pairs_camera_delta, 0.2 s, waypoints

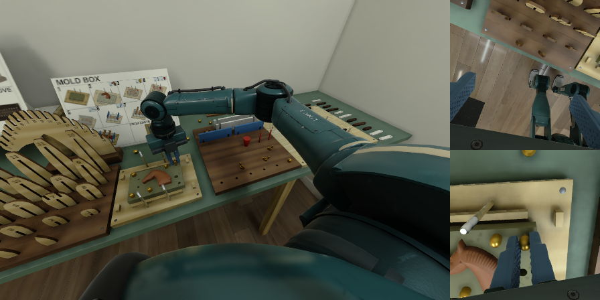R -181 37 538, 0 73 68, 86 -35 37, 12. L -490 34 163, 0 73 68, 85 -36 38, 110. Base. Head -31 43. Camera 433, 0 -73 -68

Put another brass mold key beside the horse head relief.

R: position x=+0 y=+4 z=+3 grip=-12 | L: position x=+0 y=+0 z=+0 | base forward=+0 left=+0 turn_left=+0.0 | head pan=+0.1 tilt=+0.0
